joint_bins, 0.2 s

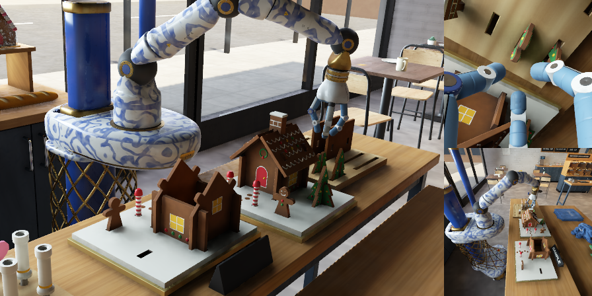R joints -10 47 32 72 -21 71 44, 535 269 144, -9 0 -100, 100 -4 -9, 30, tips 0 -23 146, 20 12 146, -19 12 146. Torso joints 578. Base. Camera 1173 -1031 573, -58 75 -33, 78 62 6

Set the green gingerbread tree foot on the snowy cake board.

128 137 130 133 121 117 134 54 128 128 128 128 128 128 128 128 128 128 128 128 128
